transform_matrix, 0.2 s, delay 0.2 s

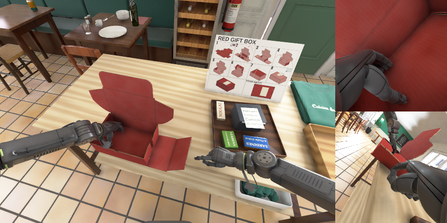R 369 -163 799, 17 43 -89, 33 82 47, 0, tips 28 66 80, 24 92 102, 5 33 54, -8 32 49, -18 31 46. L 494 233 794, 3 0 -100, -91 40 -2, 68, tips 12 2 104, 17 -78 106, 3 -79 106, -10 -79 102, -23 -80 90. Base. Head 0 50. Camera 122 -2 1418, 64 0 -77, 0 -100 0
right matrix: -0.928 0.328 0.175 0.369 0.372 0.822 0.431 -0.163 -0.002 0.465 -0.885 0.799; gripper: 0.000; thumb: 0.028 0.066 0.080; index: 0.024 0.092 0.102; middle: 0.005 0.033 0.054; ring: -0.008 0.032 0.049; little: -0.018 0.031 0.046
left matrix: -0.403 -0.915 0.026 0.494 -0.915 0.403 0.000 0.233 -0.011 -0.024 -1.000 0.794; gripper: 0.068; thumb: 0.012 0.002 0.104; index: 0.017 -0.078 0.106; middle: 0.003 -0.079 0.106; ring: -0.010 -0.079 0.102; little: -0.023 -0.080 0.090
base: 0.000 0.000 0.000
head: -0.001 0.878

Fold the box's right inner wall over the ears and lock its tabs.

right matrix: -0.962 0.252 0.107 0.397 0.274 0.882 0.382 -0.112 0.002 0.397 -0.918 0.786; index: 0.025 0.092 0.102; ring: -0.008 0.031 0.050; little: -0.019 0.031 0.046
left matrix: -0.398 -0.917 0.035 0.495 -0.917 0.398 -0.011 0.234 -0.004 -0.036 -0.999 0.778; gripper: 0.054; thumb: 0.018 -0.022 0.104; middle: 0.004 -0.074 0.107; little: -0.023 -0.079 0.090
